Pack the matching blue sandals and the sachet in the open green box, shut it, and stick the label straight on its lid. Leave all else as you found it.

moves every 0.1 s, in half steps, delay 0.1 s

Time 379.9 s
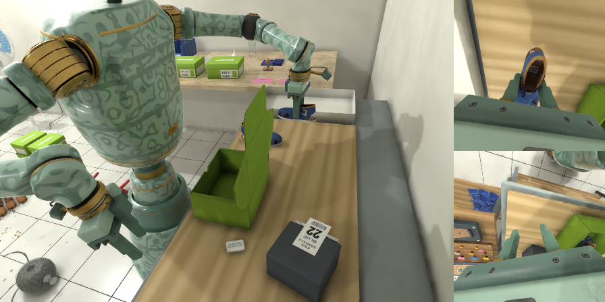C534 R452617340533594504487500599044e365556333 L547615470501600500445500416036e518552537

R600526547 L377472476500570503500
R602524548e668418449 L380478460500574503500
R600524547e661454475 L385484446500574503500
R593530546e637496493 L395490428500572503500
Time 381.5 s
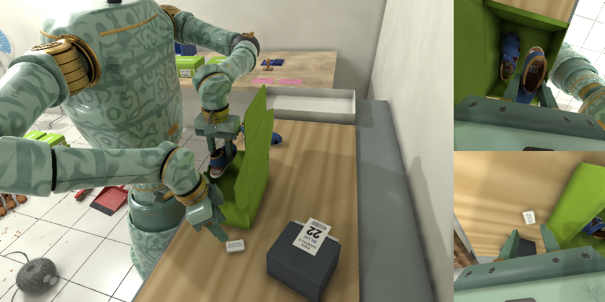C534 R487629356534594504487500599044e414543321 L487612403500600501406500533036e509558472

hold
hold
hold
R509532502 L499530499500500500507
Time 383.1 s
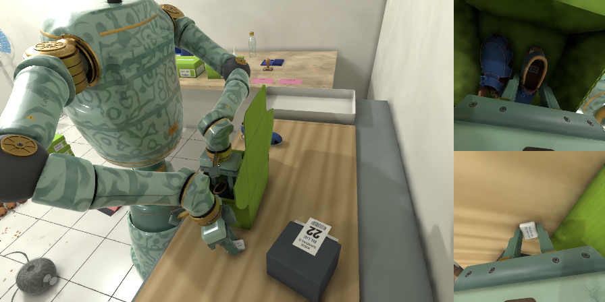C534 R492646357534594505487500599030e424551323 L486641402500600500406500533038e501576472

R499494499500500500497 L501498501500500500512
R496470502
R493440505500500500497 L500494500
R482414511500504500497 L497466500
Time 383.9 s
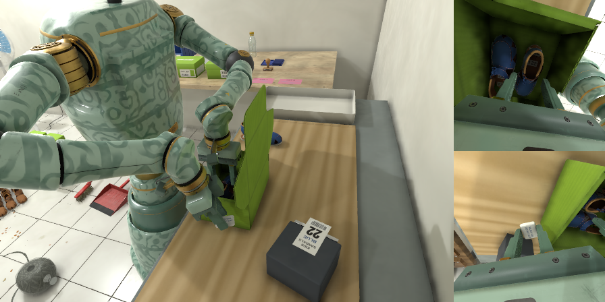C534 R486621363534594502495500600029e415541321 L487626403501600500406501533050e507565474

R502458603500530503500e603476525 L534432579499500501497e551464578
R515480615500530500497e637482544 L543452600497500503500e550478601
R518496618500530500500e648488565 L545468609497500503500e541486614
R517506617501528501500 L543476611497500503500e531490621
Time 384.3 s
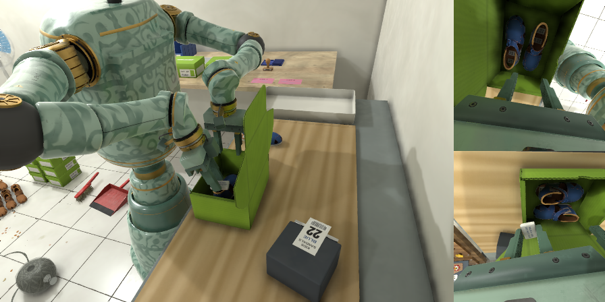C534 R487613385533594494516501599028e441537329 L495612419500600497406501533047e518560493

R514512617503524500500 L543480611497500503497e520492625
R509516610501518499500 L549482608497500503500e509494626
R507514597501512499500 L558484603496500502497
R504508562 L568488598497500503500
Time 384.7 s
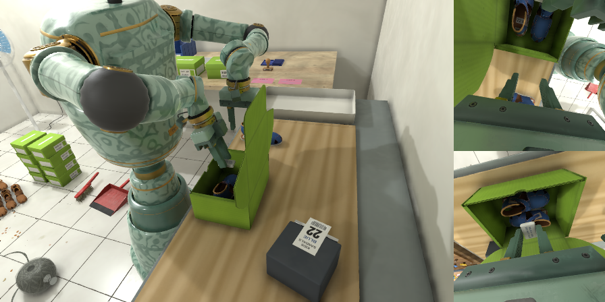C534 R490616408532594489532500595028e466538349 L505608442498600494406501533041e520558520

R500504527 L572492591497500503500
R499502507500500500500 L565492571
R499500501 L551494554
L529498531
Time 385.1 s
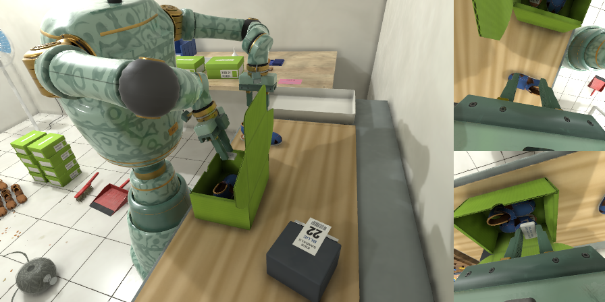C534 R491617414532594489533500594028e468538353 L520606459497600491406500533041e517557537

L511500512
hold
hold
R499530499
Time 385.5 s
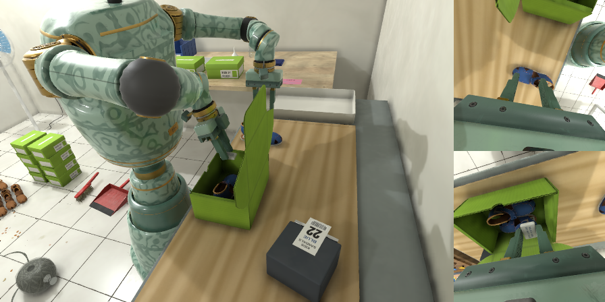C534 R491617414532594489533500594028e468538353 L522606461497600492406500533041e516557538

R500558497
R500568497
R500564497
R499554499
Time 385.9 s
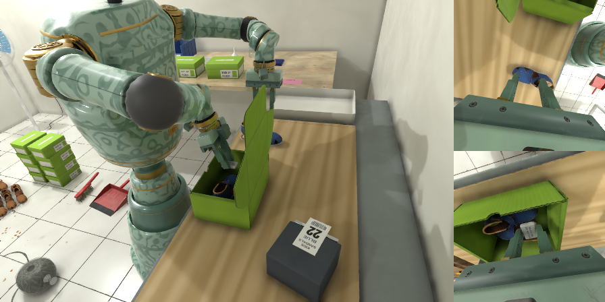C534 R491629413532594489533500594028e468549354 L522606461497600492406500533041e516557538

R497542500
R499524501
hold
hold
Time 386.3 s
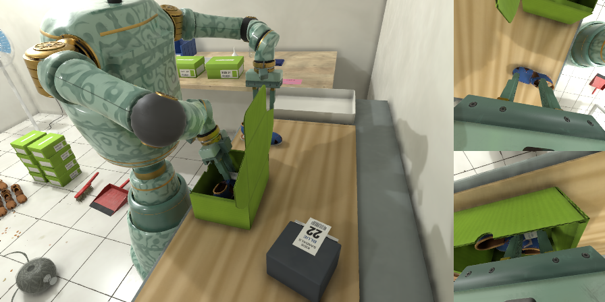C534 R491636413532594489533500594028e468553354 L522606461497600492406500533041e516557538

hold
R499500499500500500512
hold
hold
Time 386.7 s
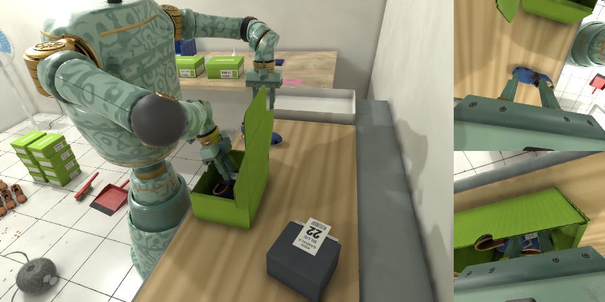C534 R491636413532594489533500595040e468553354 L522606461497600492406500533041e516557538

R500500500
R494484500
R485456502
R479436484503486503500
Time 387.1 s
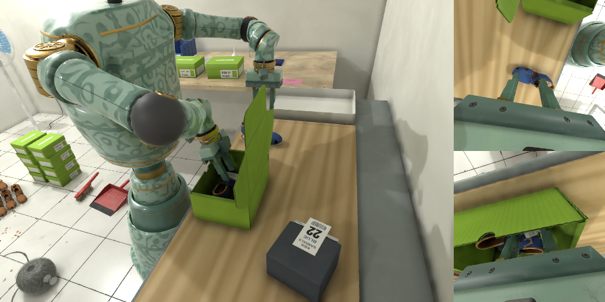C534 R489632413532594489533500594040e468551354 L522606461497600492406500533041e516557538

R480434453506462505500
R482446433507438504500
R482458433510422501500
R484466443511418497500
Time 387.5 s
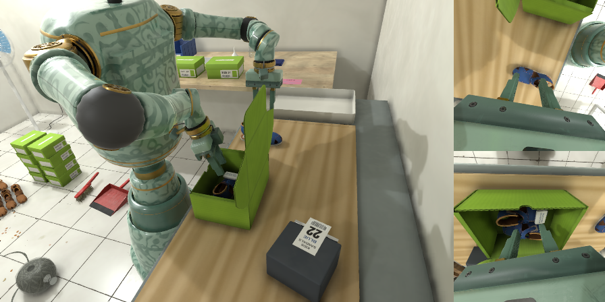C534 R485621402530595507493495600040e449541334 L522606461497600492406500533041e516557538

R486470453511418494500
R483474458511420488500
R483474458512424484500
R483472458512428481500
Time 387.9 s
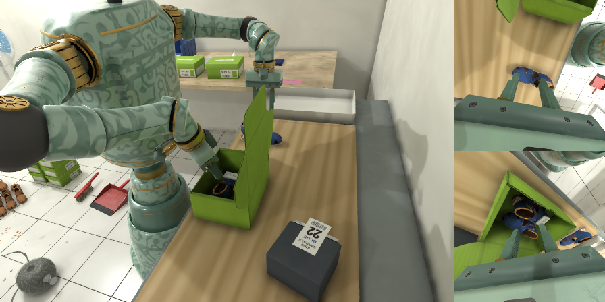C534 R482615392526591532440490579040e424538323 L522606461497600492406500533041e516557538

R483470456513428477500e406516483
R481470449513430474500e407532490
R481470443511442478500e422524495
R483470444509460484500
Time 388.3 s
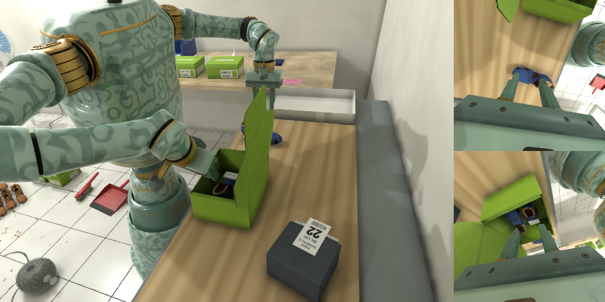C534 R478608382521583552409497542040e405542320 L522606461497600492406500533041e516557538

R489478464506478490500
R494490486
hold
hold
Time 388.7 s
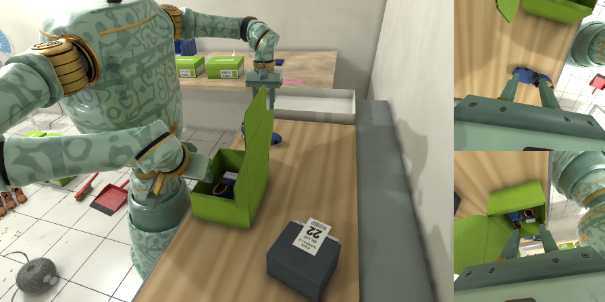C534 R476605377519581556406500533040e400542320 L522606461497600492406500533041e516557538

hold
B497498500
B489493500
B479487500
B470482501
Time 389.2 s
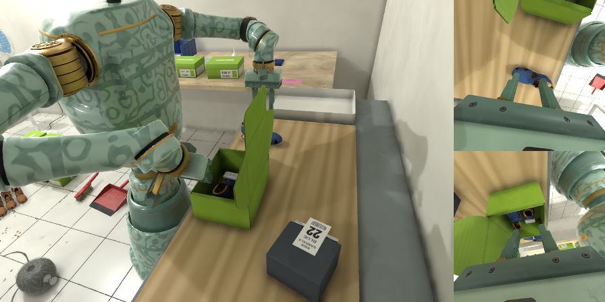C534 R474606376519581556406499533040e395542319 L520606461497600492406500533041e511557537

B464478501
B460475501
B458475500
B460476500
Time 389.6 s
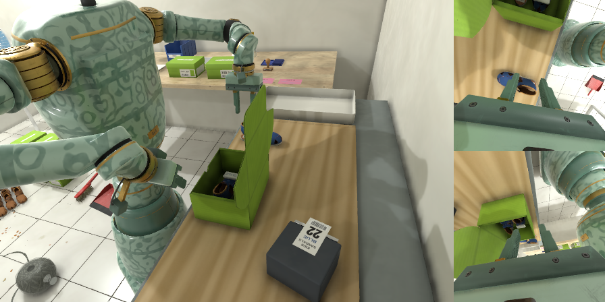C534 R455605372519581556406500533040e377542315 L501606457497600492406500533041e492557533

B464478501
R501500501 B471482501
B480488500
B490494500
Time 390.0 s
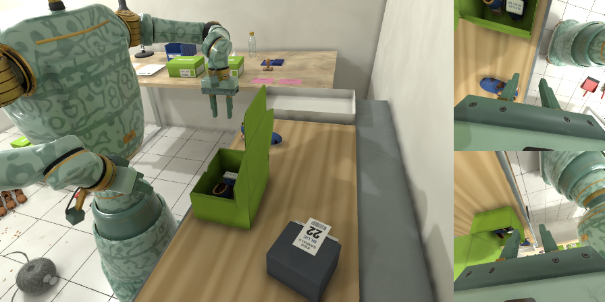C534 R439605369519581556406500533040e362542312 L484606453497600492406500533041e478557530

hold
hold
hold
hold
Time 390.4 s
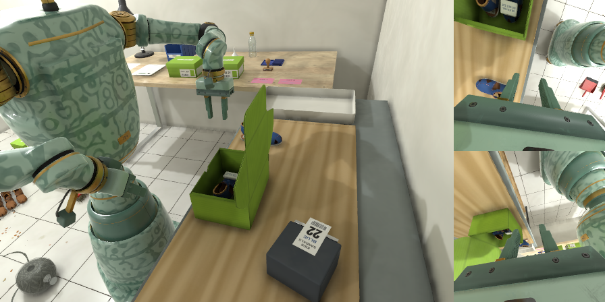C534 R438606369519581556405499533040e362542312 L484606453497600492406500533041e477557530

R525492490500500500497 L521482489500500500496
R554486478 L550464477500500500492
R579482469 L572448468
R590480462500500500494 L580438461500500500496
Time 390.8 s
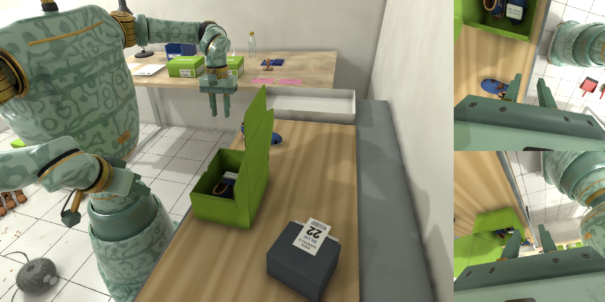C534 R445604366519581556405499532037e370542312 L490601450497600492406500533033e479553525

R594478461 L581432460
R595476459499502499497e579490514 L581432460499500499496
R597476460e582490519 L587440460
R597474460499502499497e578492524 L591452458
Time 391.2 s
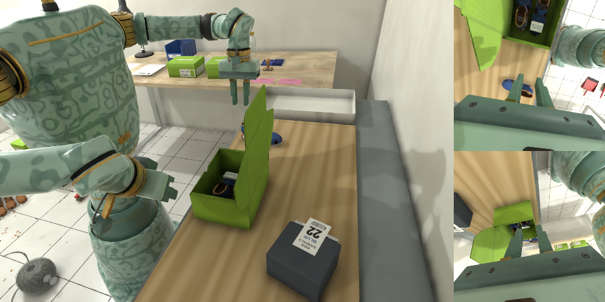C534 R465599357519581556406499533028e387541314 L507587441496600492406499533025e483544511

R595474459e583496531 L588476458
R594474461e584502538 L579498463
R590478468e586514545 L548510479
R578488478e578524548 L518512492
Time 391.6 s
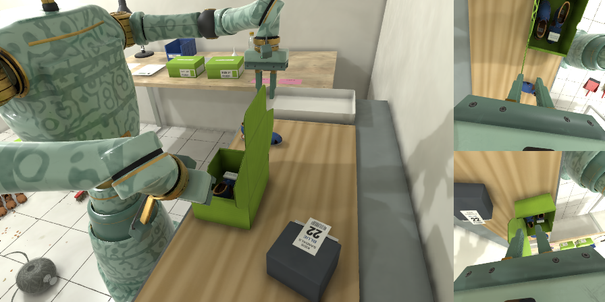C534 R485594348519581556406499533025e405541322 L524583433496600491406499533025e482542494

R549496493e552522535
R520504502e524514516
L499498501501500499500
R499502499
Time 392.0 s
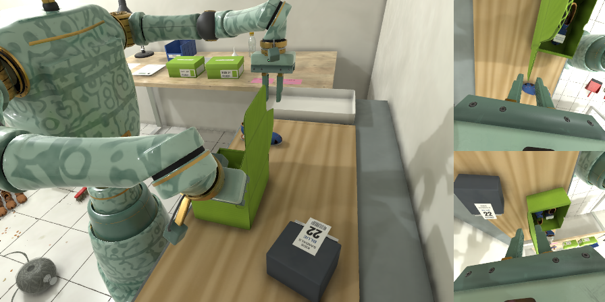C534 R494593347519581556406500533025e412544327 L525585432497600491406500533025e482543493

L500500500
hold
R500502503500500500496 L499502499500500500497
R503520511 L498522496
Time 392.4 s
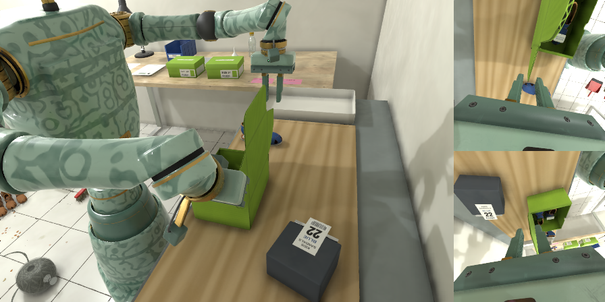C534 R494593347519581555406500533025e412545327 L525585432497600492406500533025e482543493

R510538522e509532511 L498544493499500499497
R512548529500500500497 L497556495
R510546531 L498554496500500500497
R506530524499500499496 L497538497
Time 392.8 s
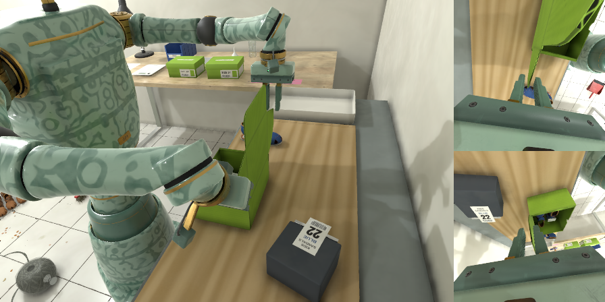C534 R496602351519581556406500533018e414551329 L525594431497600491406500533016e482549493

R502514513 L499518499
R500504503
L499500501
hold
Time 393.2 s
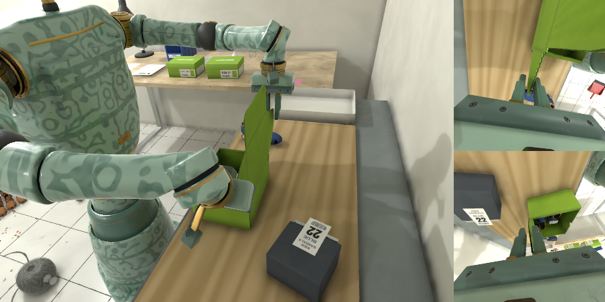C534 R497605354520581555406500533014e414552330 L525598431497600492406500533016e482550492

R499498501500500500497 L499500501500500500497
hold
R499498501500500500497 L500498500500500500497
hold
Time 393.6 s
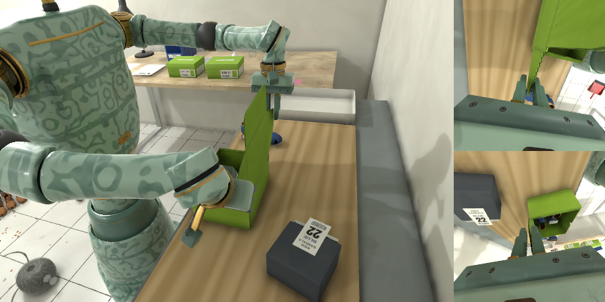C534 R497605354520581555406500533006e414552330 L525598431497600492406500533010e482550492

R499500499500500500497 L497498500500500500497
hold
L499500501500500500497
hold
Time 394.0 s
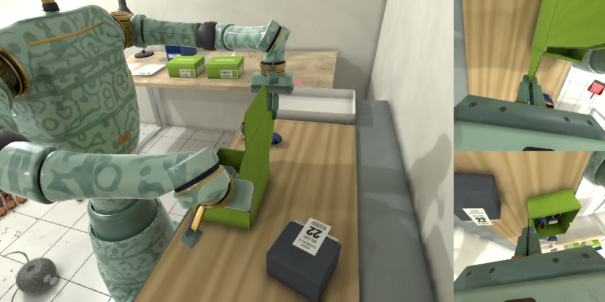C534 R497605354519581555406500533002e415552330 L525598431497600492406500533002e482550492

hold
R500500500500500500507
hold
L500498500500500500507
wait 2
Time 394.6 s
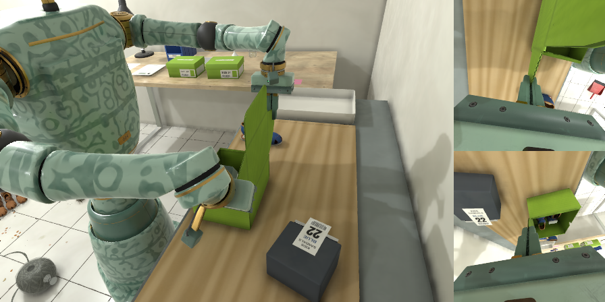C534 R497605354519581555406500533002e415552330 L525598431497600492406500533002e482550492

hold
hold
R492500503500512500500 L493500502500486500500
R483500507500526500500 L486500504500474500500
R478498510501534499500 L478500504500466500500
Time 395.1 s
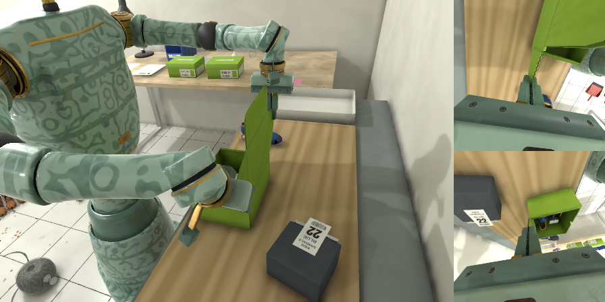C534 R496605354524581553409500541002e410552327 L524598431498600491403500524003e482550494

R475498513501538499500 L476500503500460500500
R475498516500544500500 L475500501500456500500
R476498518501548501500 L473498500500454500500
R476498524501550501500 L471498496500450500500
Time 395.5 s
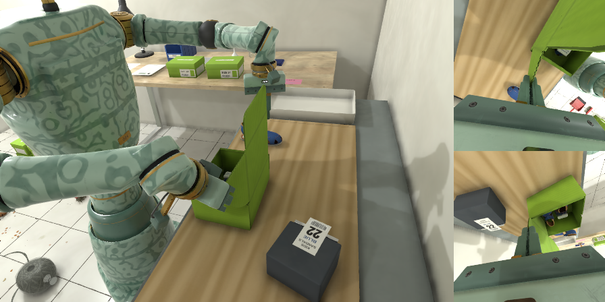C534 R491605357540581543427501568003e398549319 L519598432501600491400501493003e483550500

R476498530501552501500e471472485 L471498493500446500500
R478498534501554501500 L470500489500442500500
R481500537501556501500 L468500488500442500500
R484500539501558501500 L469500483500440500500
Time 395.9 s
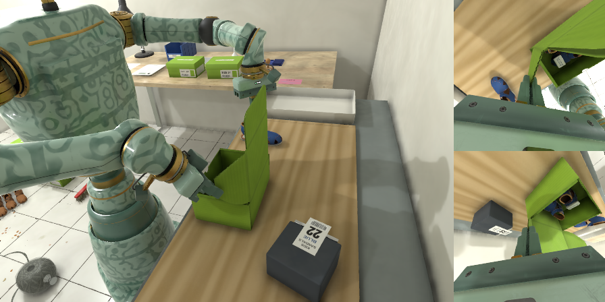C534 R486605364554581523459501591003e394544317 L513598430505600492412501453003e483547502

R488500540501560501500 L472500480500440500500
R492502542501562499500 L473500476499440499500
R495504541500562497500 L474502475497440497500
R497508543500560492500 L473504476494442492500
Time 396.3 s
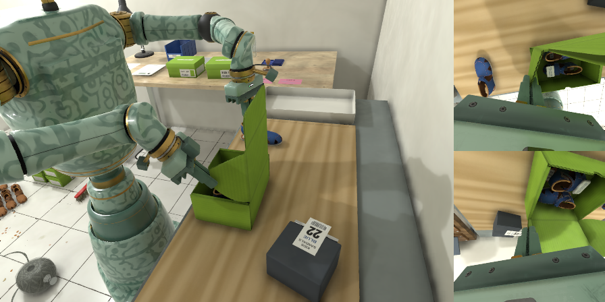C534 R484605371560580501498501600003e399545320 L508598426508599494436501423003e483544500

R497512540498554487500 L472508478492446488500
R493518532497544479500 L469512483488456481500
R490522523494532473500e536544535 L471518490486470474500
R487526515491516468500e516548525 L472522499487486470500
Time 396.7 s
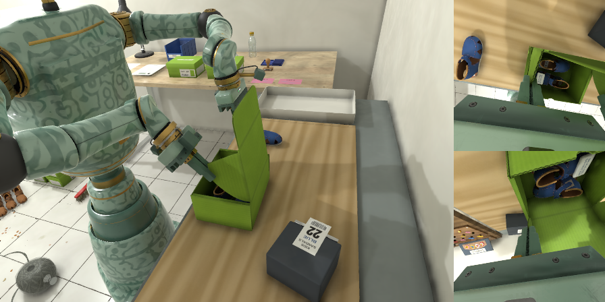C534 R483608379568569475536499593003e414554330 L501601422525596492470500405003e483543499

R485528508490504467500e499550516 L473526506488496468500
R483528504488498468500e491550510 L476526508490502469500
R485528502488498471500e491548510 L478526510491502471500
R489526501489498474500 L482524508493504472500
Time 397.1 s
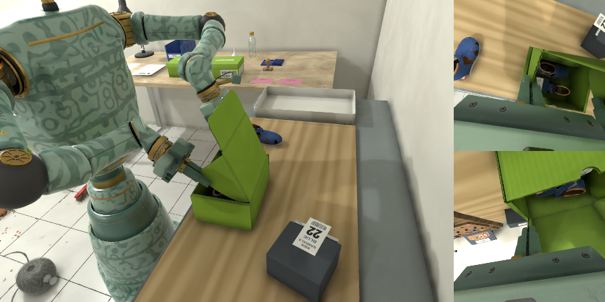C534 R480614380582549470536498593002e412564332 L497607424547587484470499404003e483547503

R490524499489496477500 L485524508493506475500
R493522499489496479500 L488522505493504478500
R494518500491498484500 L489518503495502482500
R496510499495500490500 L493510502498502490500
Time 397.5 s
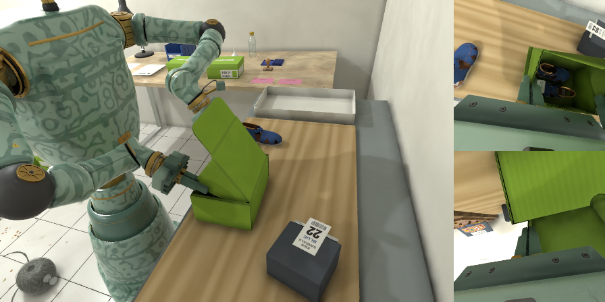C534 R478619380589532469533499594002e410571334 L495611425561576479468500405003e482552504

R499502499497500497500 L496504502
R500500500
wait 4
R501500499
hold
hold
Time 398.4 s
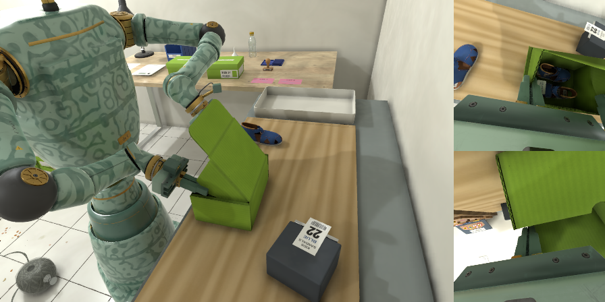C534 R478619380590531469533500595002e410572334 L494612425563575479467500405003e482553504

hold
L497500500499500501512
hold
hold
hold
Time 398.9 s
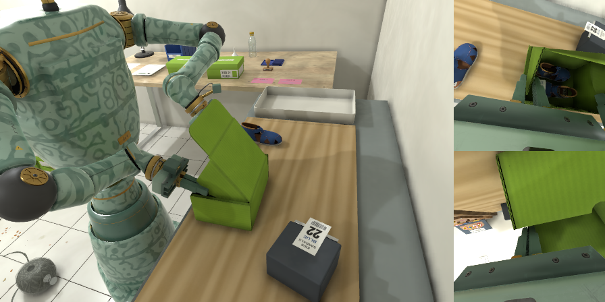C534 R478619380590531469533500595002e410572334 L494612425562575478467500405015e482553504

L492486503
L472462510
L457438515
L451420518e506440500
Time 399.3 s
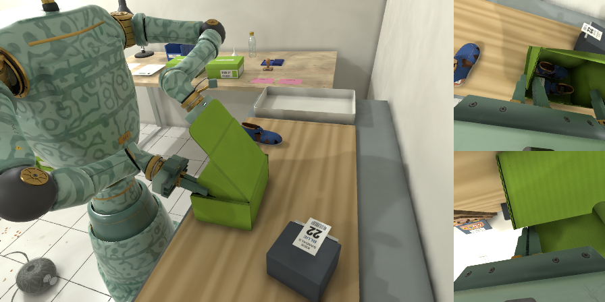C534 R478619380590531469533500595002e410572334 L489605427562575478467500406015e483549505

L458404517510508504500e504420498
L472390510526524507500
L490390499539542513515
L505398486548558518500
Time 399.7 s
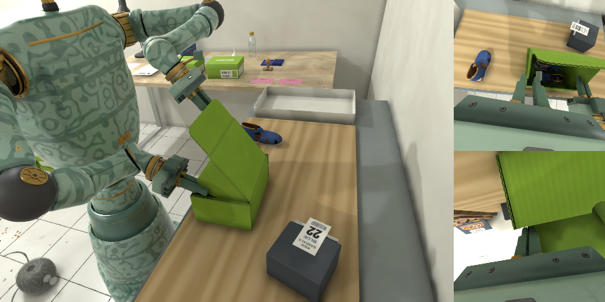C534 R478619380590531469533500595002e410572334 L482583429555581481452512413023e483531505

L517416472551568521525e495462485
L525440460548574524500
L533464451542578524519
L539480441538580526500
